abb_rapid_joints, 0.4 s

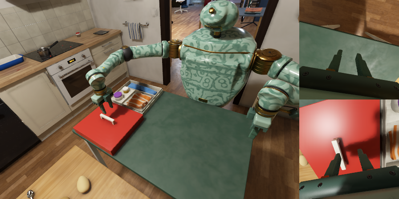R joints 106 53 -98 68 -119 108 70, 575 -428 112, 0 1 -100, -100 -1 0, 45. L joints 86 64 -67 127 138 -128 19, 396 274 134, 0 0 -100, 100 2 0, 37. Torso joints 286. Base. Camera 932 166 681, -61 -47 -64, -54 83 -10
T_ROB_R: MoveAbsJ [105.8,53.3,-97.6,68.1,-119.5,107.7,69.6], vmax, fine, tool0;
T_ROB_R: g_MoveTo 45.2;
T_ROB_L: MoveAbsJ [86.4,63.8,-66.9,127.1,138.3,-128.2,19.1], vmax, fine, tool0;
T_ROB_L: g_MoveTo 36.6;
Set_torso [285.5];
Set_base [0.0,0.0,0.0];

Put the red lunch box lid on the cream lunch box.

T_ROB_R: MoveAbsJ [104.5,42.9,-97.6,52.6,-118.4,107.6,64.5], vmax, fine, tool0;
T_ROB_L: MoveAbsJ [86.4,63.8,-66.8,127.1,138.4,-128.1,19.2], vmax, fine, tool0;
Set_base [0.2,0.3,0.0];
